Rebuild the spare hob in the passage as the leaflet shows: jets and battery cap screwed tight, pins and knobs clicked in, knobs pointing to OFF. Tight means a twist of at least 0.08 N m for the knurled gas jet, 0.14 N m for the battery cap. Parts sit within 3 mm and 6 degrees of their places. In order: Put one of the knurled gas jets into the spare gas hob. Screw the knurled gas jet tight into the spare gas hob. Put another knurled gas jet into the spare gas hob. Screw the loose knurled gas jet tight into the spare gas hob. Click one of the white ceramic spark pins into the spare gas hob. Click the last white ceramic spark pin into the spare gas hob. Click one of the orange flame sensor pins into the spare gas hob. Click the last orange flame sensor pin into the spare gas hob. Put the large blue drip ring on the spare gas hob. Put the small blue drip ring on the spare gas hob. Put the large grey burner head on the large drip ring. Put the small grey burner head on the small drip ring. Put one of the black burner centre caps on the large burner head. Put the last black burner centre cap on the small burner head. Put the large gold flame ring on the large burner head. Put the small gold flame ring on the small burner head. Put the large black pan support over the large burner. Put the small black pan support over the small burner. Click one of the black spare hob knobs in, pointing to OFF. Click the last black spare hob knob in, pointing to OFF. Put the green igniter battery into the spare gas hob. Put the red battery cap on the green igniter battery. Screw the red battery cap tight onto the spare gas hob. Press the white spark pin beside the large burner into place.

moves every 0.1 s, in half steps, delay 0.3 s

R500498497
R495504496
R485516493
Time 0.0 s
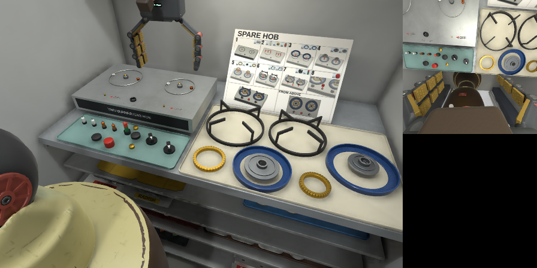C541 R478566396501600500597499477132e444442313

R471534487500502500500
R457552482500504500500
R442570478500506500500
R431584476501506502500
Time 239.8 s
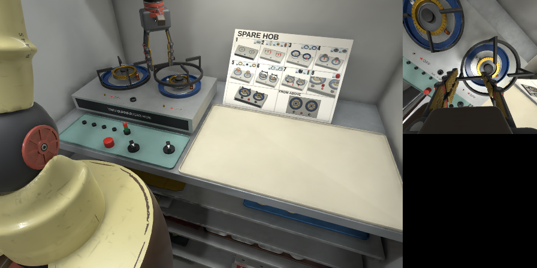C541 R462593463499600500592501540062e447468375

R502520496
R502512496
R502510496
R500510497
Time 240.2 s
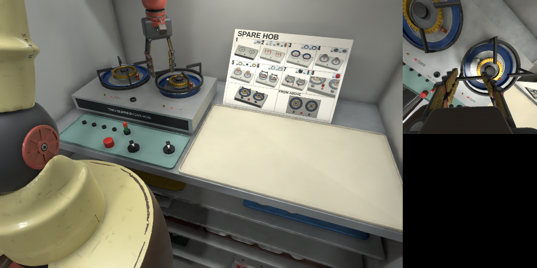C541 R462599463499600500592501540062e448470377

R500510497
R502508499
R503508498
hold
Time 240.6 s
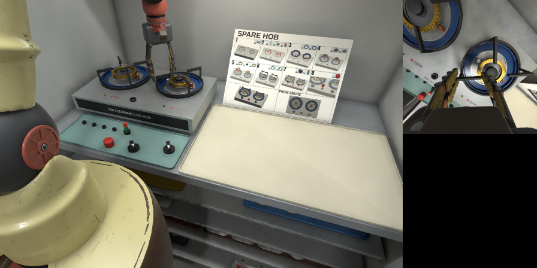C541 R462603463499600500592501540062e448472378

R499498496502500499500
hold
hold
R502498496498500501510
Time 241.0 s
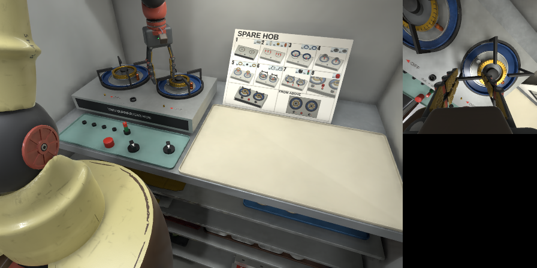C541 R462605463500600501592500540062e448473379

R502496496
hold
hold
hold
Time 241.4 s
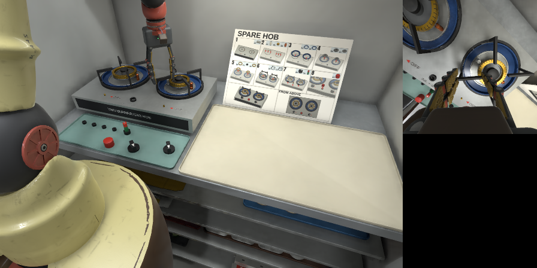C541 R462605463500600500592500539062e448473379

R502496499
hold
hold
hold
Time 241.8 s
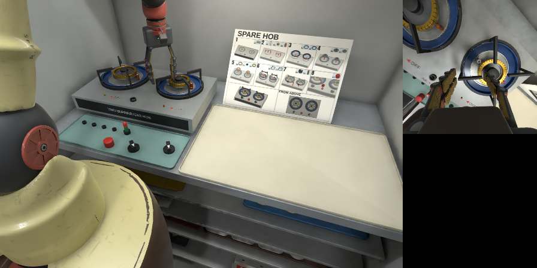C541 R462605463500600500592500539073e448473379

R500484497
R501470494503500500460
R497456482503500500460
R490454463500498500460
R479466431
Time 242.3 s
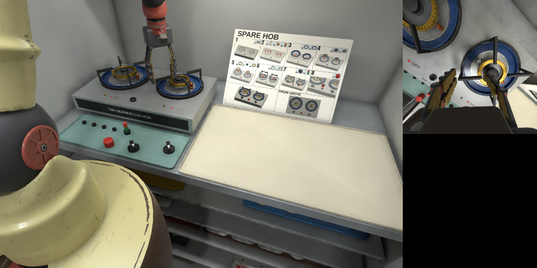C541 R462604463500600500592500539073e448473379

R472486404497496500500
R467502388497494500460
R465514384498494501461
R465530384498494501500
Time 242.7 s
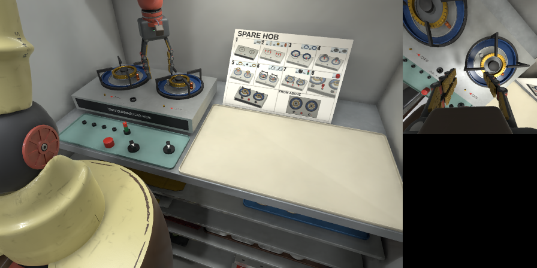C541 R460597455500600501592500540071e446465370

R468544389497494500500
R470552391497494500500
R469554394
R472558404500496500500
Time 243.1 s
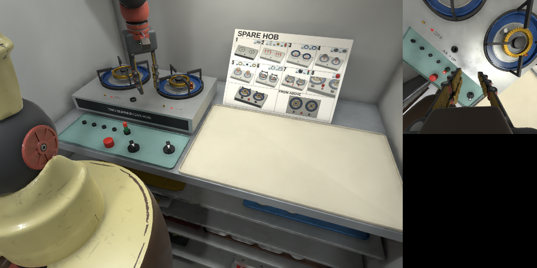C541 R452600432500600501590500544039e442458356

R476560416500496500500
R482556434498496501500
R487546452
R494532468500498500500
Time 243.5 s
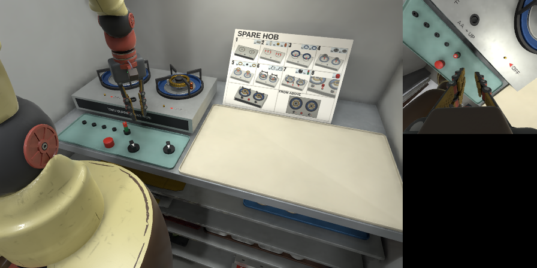C541 R445612410501600501588499547026e439457350

R496520478
R498506487
hold
hold
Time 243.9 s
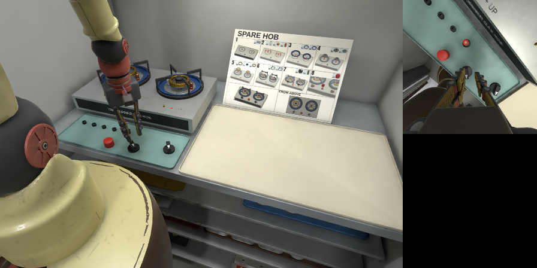C541 R442624399501600500587499549026e438461353

hold
hold
hold
hold
R496508495
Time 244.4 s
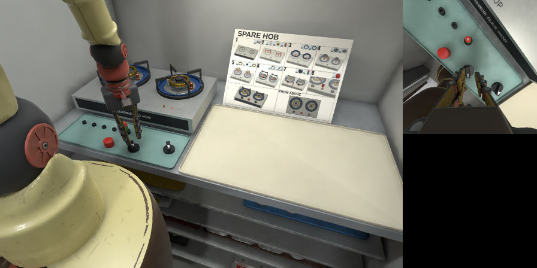C541 R442624398501600500587499549026e438461353

R494518495498498501500
R494528495
R499528498500500500474
R500522497
R500512497
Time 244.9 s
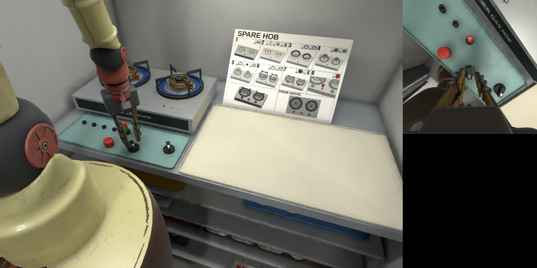C541 R441627398500600499587500550026e438463354

hold
hold
hold
R502498499
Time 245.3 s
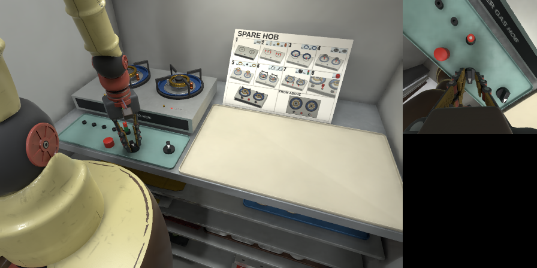C541 R440632398500600500587500550025e438466359

hold
hold
R502490499
R502482499
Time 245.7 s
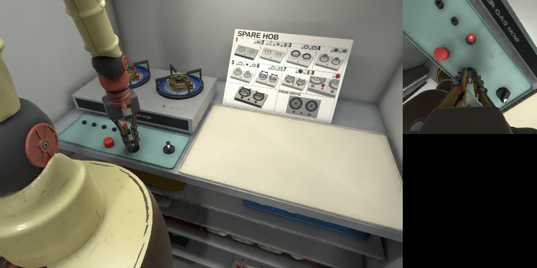C541 R440632398500600500587500550012e438466359

R502478496
R502482496
R502488499
hold
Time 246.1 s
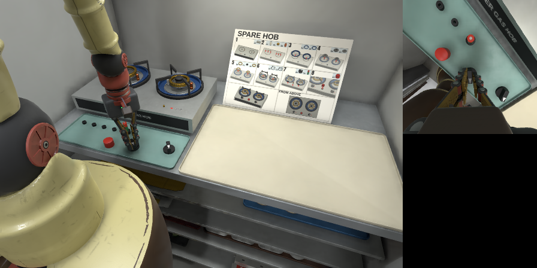C541 R440630398500600500587500550012e438464357

hold
hold
R500482497
R498466501501498502500
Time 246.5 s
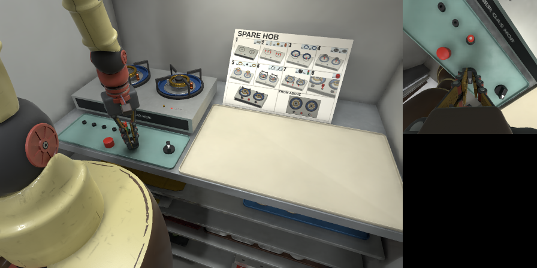C541 R441629398500600500587500550012e438464356

R486450518501492502500
R473444537500486500500
R454442566500476500500
R440448584498470501500
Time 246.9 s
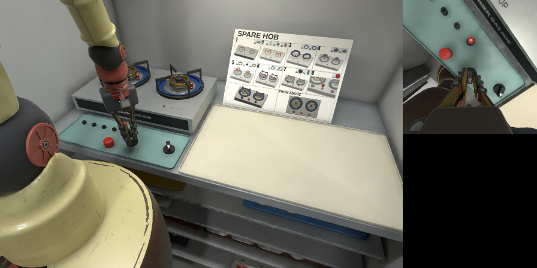C541 R439623399500600500585500552012e437460352

R430458598498466501500
R427466603501464502500
R425472604502462503500
R425476604502462503500
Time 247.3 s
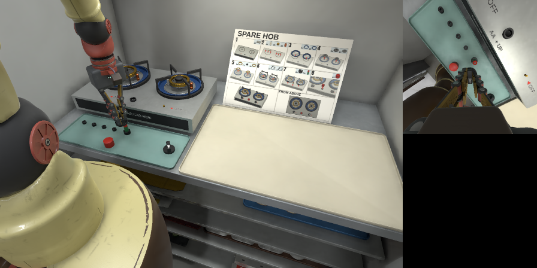C541 R429613413501600499576500566012e433458352

R427482603501464502500
R430486598501466502500
R439492582502470503500
R453496564502474503500
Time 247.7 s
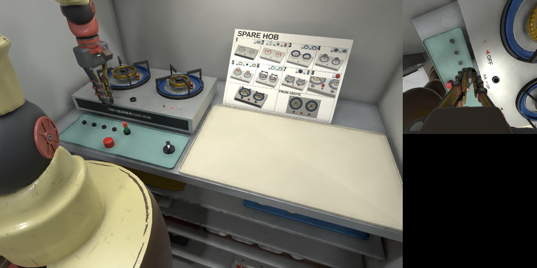C541 R413608436501600499555500584012e426462363

R469496542504482502500
R482496526503490500500
R491496511501496502500
hold
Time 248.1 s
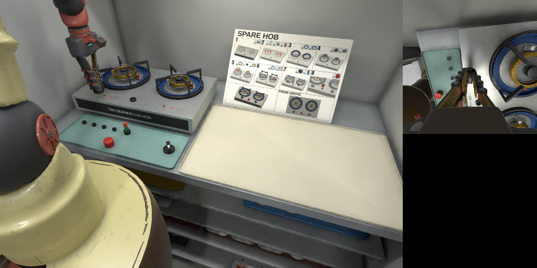C541 R400607454500600499535501594012e419470375

hold
hold
hold
hold
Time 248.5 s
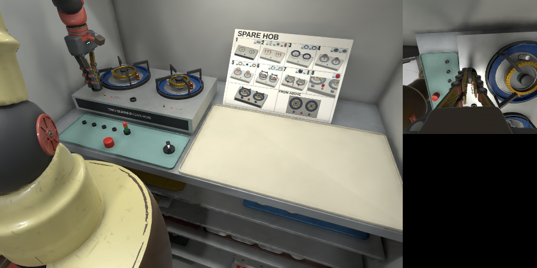C541 R399607455500600500533500594012e418471376

hold
R513502498
R525508497
R529514496
R525514497502500499500
R515512497
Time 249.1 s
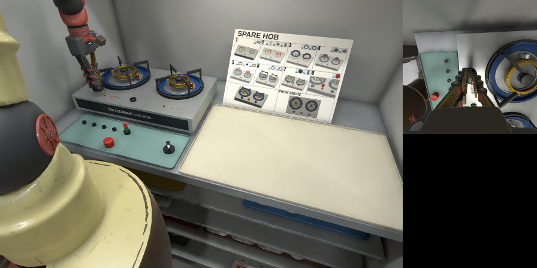C541 R400608455500600500533500594012e418472376

R505510496
R500506497
R500504497
R502504496
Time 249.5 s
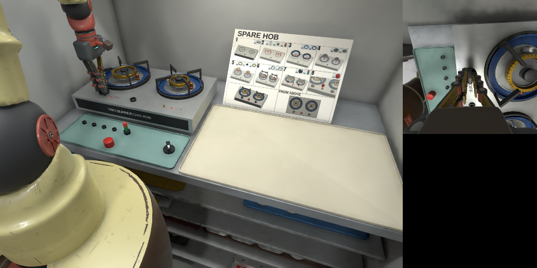C541 R405612455500600500533500594012e420473377

R502506496
R502508496
R502508496
R502512496
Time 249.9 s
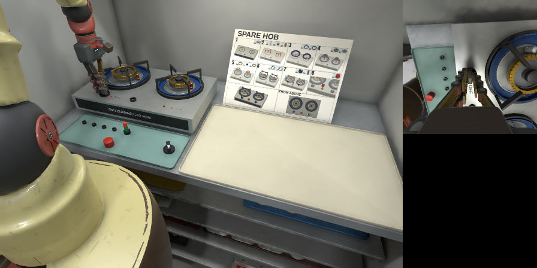C541 R404613455500600500533500594012e420474378

R502516496
hold
hold
R502502496
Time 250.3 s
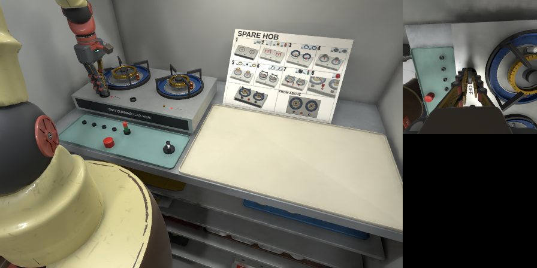C541 R404614455500600501533499594012e420474379

R503492498
R503490498
hold
hold
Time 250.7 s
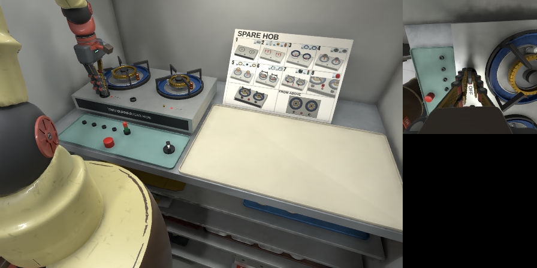C541 R404614455501600500533500594012e420475379

R503492498501500502514
R503496498
hold
hold
hold
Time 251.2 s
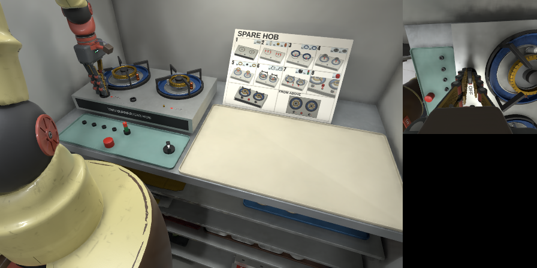C541 R404614455500600500533500594012e420474378

hold
R499496498500500500500
hold
hold
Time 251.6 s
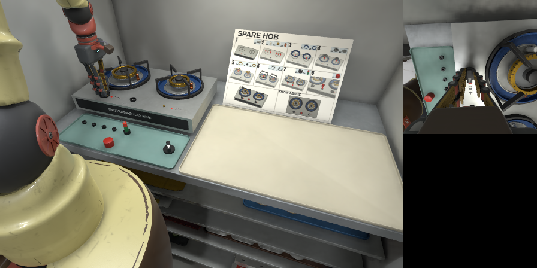C541 R405614455500600500533500594025e420474378

hold
R502484496
R504468495
R515454487500506500500
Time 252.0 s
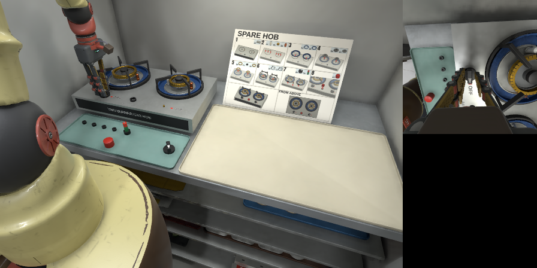C541 R404614455500600500533500594026e420474378

R530454470500512500500
R555468447500522500500
R578488428500532500500
R593502417498538501500
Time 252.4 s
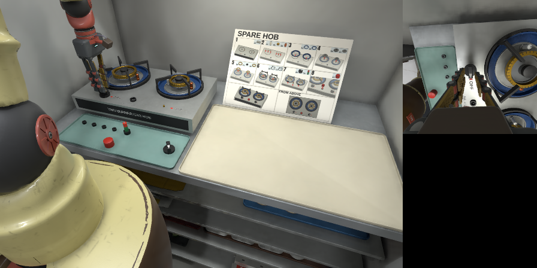C541 R406608454500600500536499593026e421471375

R596508415497538500500
R595512413499538498500
R592514413499538498500
R592514413499540498500
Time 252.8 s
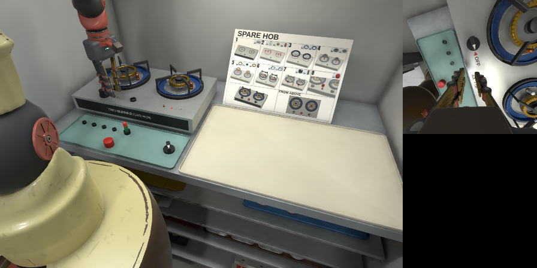C541 R423606439499600501557500582026e429463365

R595516413499540498500
R593522414499538498500
R592530415499536498500
R585538423499534498500
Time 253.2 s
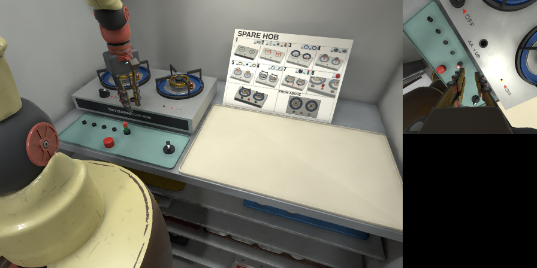C541 R442610421499600501578500563026e437459356

R575544430498532497500
R562540442498526497500
R550534453499520498500
R535522470500514497500
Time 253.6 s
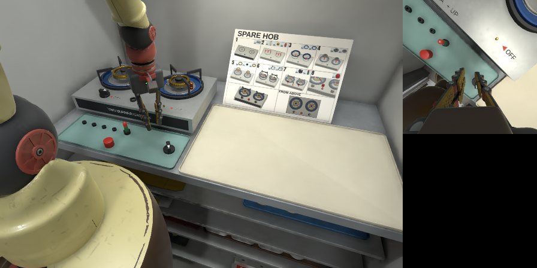C541 R461617404499600501591501541026e446459350

R522512479499508498500
R510504490499504498500
hold
hold
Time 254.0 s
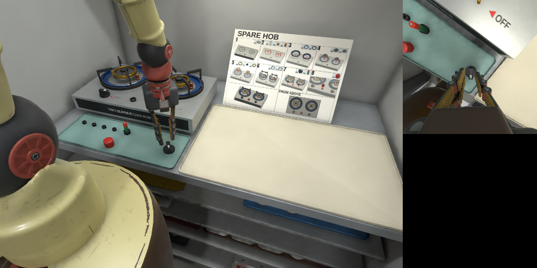C541 R470624396499600501596500528026e453461351

hold
hold
hold
hold
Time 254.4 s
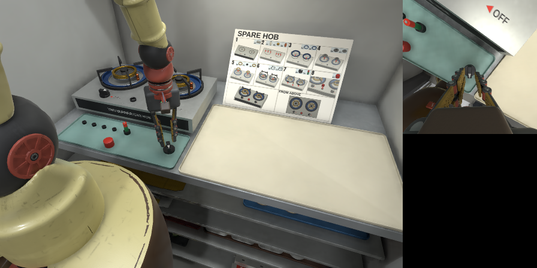C541 R471624395500600500596500527026e453462351

hold
R500508497500506500500
R499520498500514500500
R499528498500512500500
R500528500502506499474
R500522497
